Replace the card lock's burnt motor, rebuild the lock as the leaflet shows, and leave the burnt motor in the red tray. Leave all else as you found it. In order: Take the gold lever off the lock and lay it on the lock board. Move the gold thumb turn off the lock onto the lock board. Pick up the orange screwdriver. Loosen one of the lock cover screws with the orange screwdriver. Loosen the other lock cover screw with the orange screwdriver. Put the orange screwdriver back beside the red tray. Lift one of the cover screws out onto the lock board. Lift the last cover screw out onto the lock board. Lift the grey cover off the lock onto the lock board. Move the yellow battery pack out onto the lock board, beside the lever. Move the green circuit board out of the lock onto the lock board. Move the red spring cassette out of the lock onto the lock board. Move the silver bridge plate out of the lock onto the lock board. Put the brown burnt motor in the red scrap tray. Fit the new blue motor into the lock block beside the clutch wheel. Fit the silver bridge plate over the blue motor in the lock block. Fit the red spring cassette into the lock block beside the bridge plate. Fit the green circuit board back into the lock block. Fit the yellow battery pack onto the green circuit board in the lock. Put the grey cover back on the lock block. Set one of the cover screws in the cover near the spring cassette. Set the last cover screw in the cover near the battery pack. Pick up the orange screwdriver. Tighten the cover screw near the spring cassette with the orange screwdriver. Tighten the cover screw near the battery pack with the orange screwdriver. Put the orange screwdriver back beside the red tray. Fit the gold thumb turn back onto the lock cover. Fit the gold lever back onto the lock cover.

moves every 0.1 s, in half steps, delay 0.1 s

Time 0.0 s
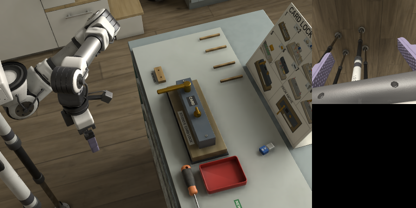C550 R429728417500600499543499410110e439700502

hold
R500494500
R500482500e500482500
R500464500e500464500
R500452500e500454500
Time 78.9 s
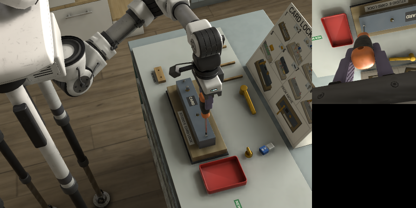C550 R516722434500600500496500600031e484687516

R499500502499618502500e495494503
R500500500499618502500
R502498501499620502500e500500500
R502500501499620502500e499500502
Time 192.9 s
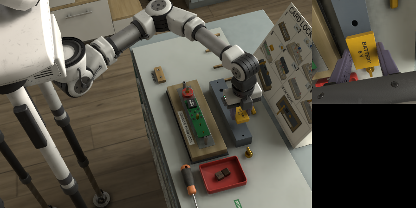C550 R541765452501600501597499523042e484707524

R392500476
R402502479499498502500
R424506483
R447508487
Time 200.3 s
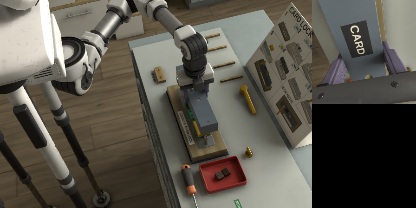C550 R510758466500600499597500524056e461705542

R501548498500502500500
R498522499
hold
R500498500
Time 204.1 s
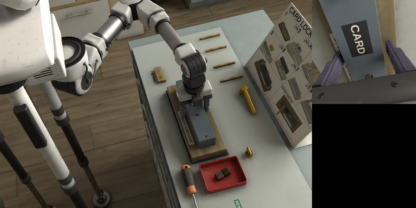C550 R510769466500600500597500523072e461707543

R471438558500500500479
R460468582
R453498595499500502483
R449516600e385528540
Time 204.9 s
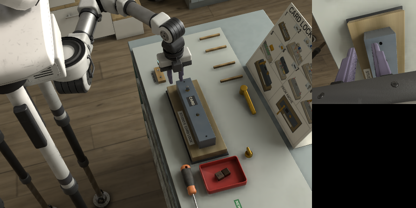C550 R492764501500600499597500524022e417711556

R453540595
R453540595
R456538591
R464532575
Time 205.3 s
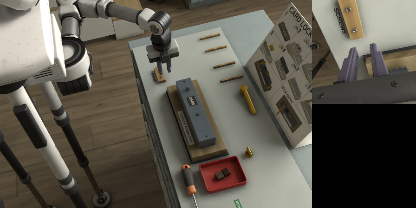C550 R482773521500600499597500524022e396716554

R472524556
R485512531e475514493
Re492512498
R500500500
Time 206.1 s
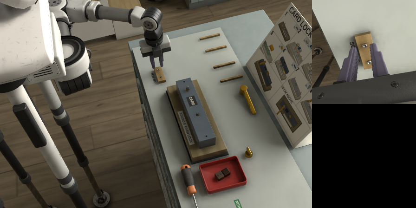C550 R477777531500600500597500524022e389719552

R501528498
R500522500
hold
hold
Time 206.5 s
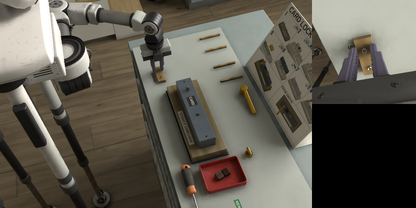C550 R477782531500600500597500524022e389722552

R502500501500500500478
hold
R500502500
hold
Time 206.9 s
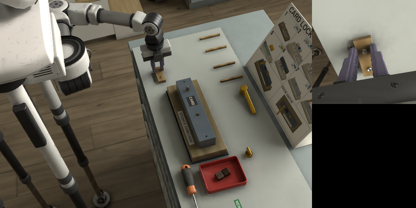C550 R478782531500600500597500524014e390722552

hold
hold
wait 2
R500470500
R500436500500498500500
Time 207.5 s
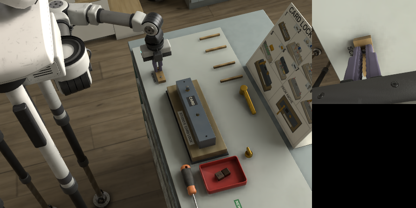C550 R477782531500600500597500524008e390721552

R501410496500490500500
R507408490500478500500
R523436471500442500500
R536472454500406500500
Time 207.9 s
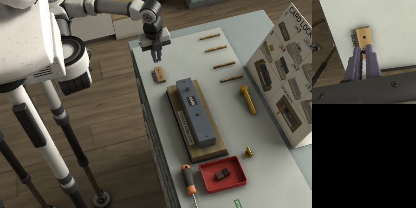C550 R479764529500600500593500536008e393711553

R541490443500390500500
R541494443500388500500
R541494443500386500500e569474505
R543496443500384500500e570476503
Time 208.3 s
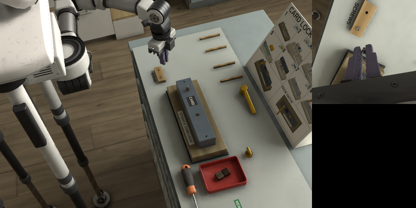C550 R487761518500600500539500592008e407704555

R543496443500384500500e571472499
R540494445500386500500e568466494
R538494444502390499500e569466490
R537494448502396499500
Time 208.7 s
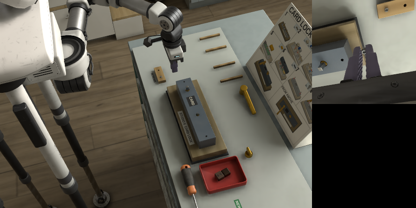C550 R496760505499600500457500591008e422698554

R532496459500414500500
R523498471498436499500
R511498484501464498500
R504498495
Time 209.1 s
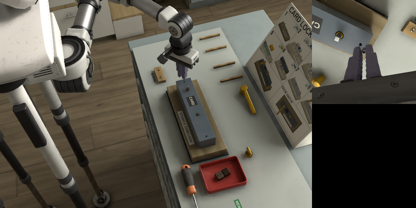C550 R502760497500600500416500554008e430693552

hold
hold
hold
R500504500
R501506498498502501500
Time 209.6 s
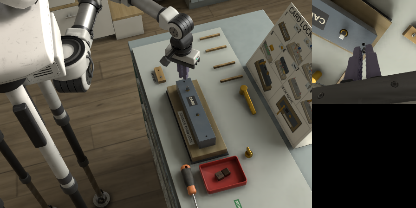C550 R502759497500600500414500552008e431693552

R501508498
R500510500
R500512500
R500512500
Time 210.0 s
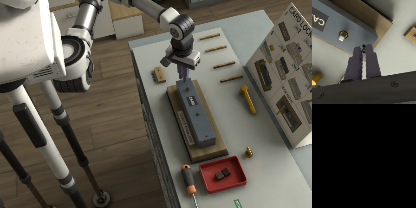C550 R502761497500600499415500553008e431695552

R500510500
R500510500
R500508500
R500506500
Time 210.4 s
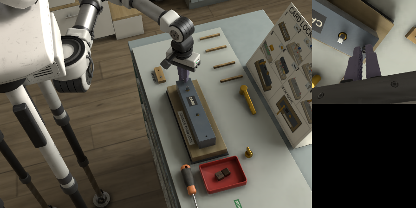C550 R502764497500600499415500553008e431696552

R500506500
R500506500
R500506500
hold
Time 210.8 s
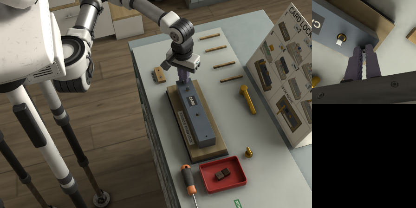C550 R502765497500600499415500553008e431696552

R500500500
hold
hold
hold
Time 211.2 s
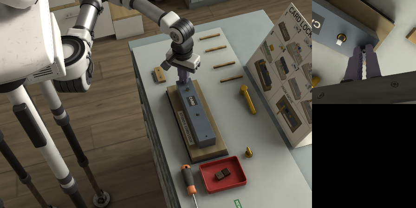C550 R502765497500600499415500553008e432696552

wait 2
R500502500500544500500
R500502500500588500500
R500502500498608499500
R500502500498610499500
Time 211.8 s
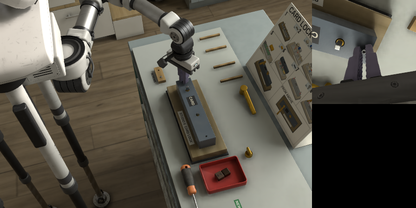C550 R502765497499600500435500576008e432697553

R500502500498610499500
R500502500498610499500e501524502
R500502500498608499500
R502502501498608499500
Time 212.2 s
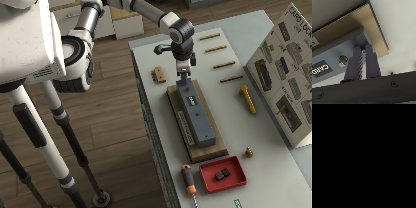C550 R502765497500600500519500598008e432703553

R502502501498610499500
R502502499498610499500e503526503
R502502499498610499500
R502502499498610499500
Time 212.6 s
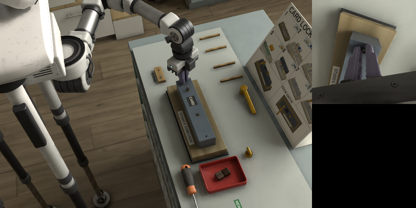C550 R502765497500600500584501555008e432707554

R502502499498608499500
R502502499500608500500
R502502499500610500500
R502502499498610499500e502520501
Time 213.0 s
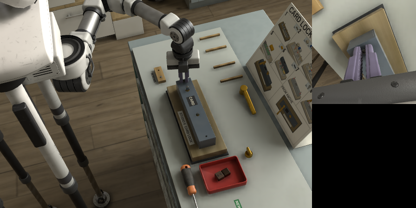C550 R502765497499600500598501478008e432709554

R502502499498610499500
R501502498498602499500
R501502498500564500500
R501502498500524500500
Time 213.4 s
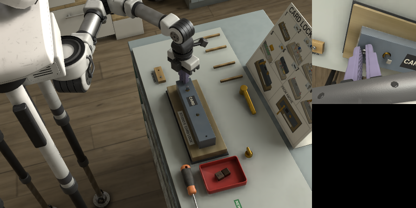C550 R502765497500600500557500418008e433712554

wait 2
R501502498500500500514
hold
R501500498
hold
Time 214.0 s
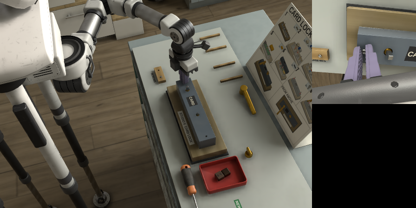C550 R502765497500600500553500415008e433711554

hold
hold
hold
hold
R496476507500490500500
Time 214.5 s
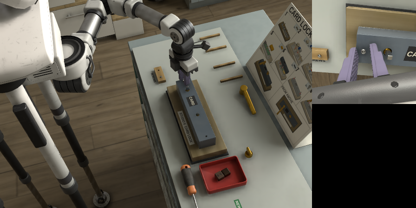C550 R503765497500600500553500415022e433711554

R487460517500476500500
R467484536500450500500
R450524552500424500500
R444546559500412500500
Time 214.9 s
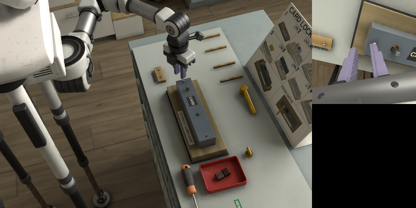C550 R496763504500600500579500439022e422709556

R443548561500410500500e406524503
R444548559500412500500e405528498
R447544556500416500500e415524493
R456536546500430500500
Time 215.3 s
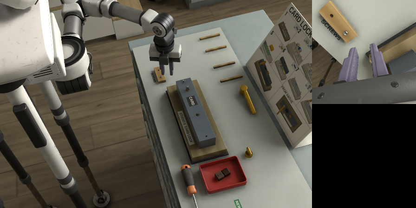C550 R484773517500600499600500499022e402715555

R467528535502448501500
R482518520501472502500
R494504507499490502500
hold
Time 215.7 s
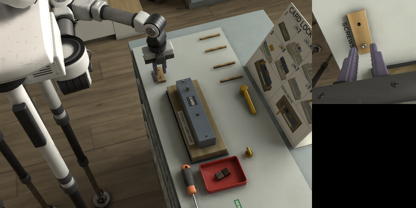C550 R480777522499600499597501524022e396716554

hold
R501516498
R501530498
R500530500501500498500
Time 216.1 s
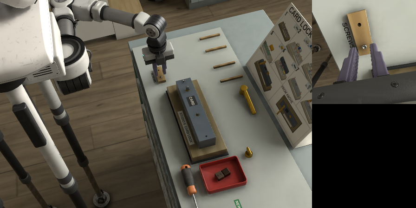C550 R480780521499600499597501524022e396718554

R500520500
R500510500
hold
hold
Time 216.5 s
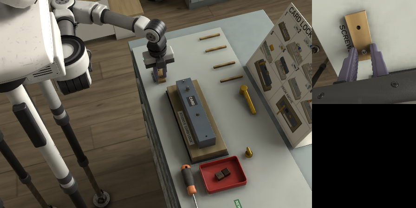C550 R480783522500600500597500524022e396719554

R500500500500502500478
hold
R500502500500500500500
hold
hold
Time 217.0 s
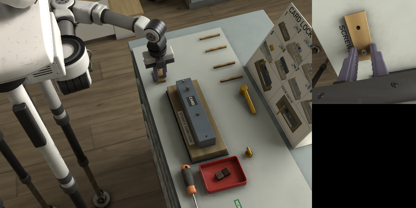C550 R480783522500600500597500523020e396719554

hold
hold
hold
R500470500
R502436499
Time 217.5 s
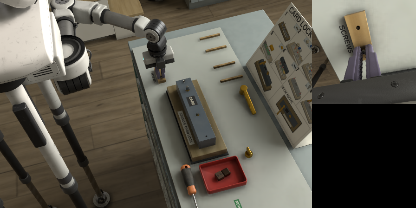C550 R480782521500600500597500523008e395718554

R505412491500494500500
R511410476499484502500
R524438442499464502500
R537470411500446500500
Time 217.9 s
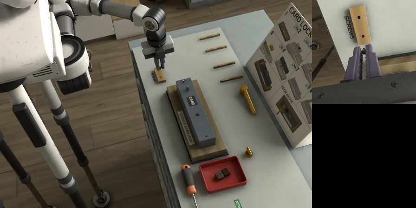C550 R482764518500600500595500532008e401708555

R544488396502438501500
R544490394500436500500
R544492394500436500500
R544494394501436498500
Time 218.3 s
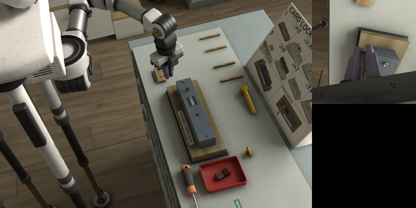C550 R490761499499600500575500566008e419703555

R544494394501436498500
R546496396498436499500
R546498396498436499500
R544498396501436498500
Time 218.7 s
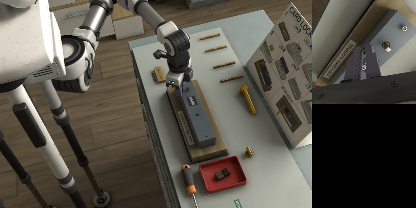C550 R499760476499600500538500593008e446696548

R544498394501436498500
R544498394501436498500
R543498398500438500500
R541498406498442499500
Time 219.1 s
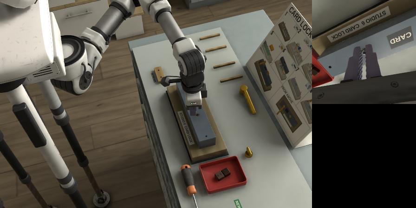C550 R510760450500600501486499599008e474689529

R534498422499452498500
R524498444501464498500
R512498470
R505500491500494500500
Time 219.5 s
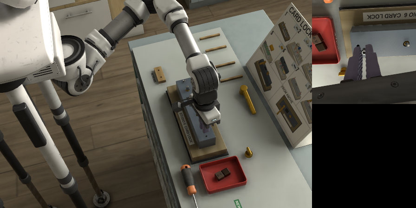C550 R516759436500600500457500590008e482687519

R500500500e501510502
Re499506504
R500500500
hold
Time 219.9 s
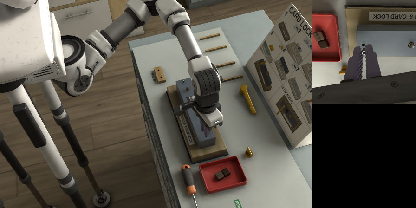C550 R516759435500600500455500589008e483688518

hold
R500502500
R501506498
R501510498
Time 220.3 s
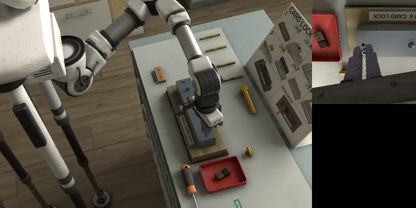C550 R516760435500600500455500589008e483688518

R500512500
R500512500
R500510500
R500510500
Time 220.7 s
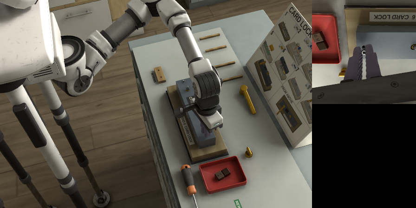C550 R517762435500600500455500589008e484689518

R500510500
R500510500
R500508500
R500506500
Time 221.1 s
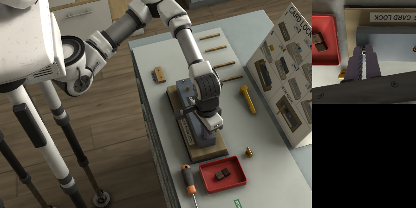C550 R517764435500600500455500589008e484690517

R500504500
R500504500
R500504500
hold
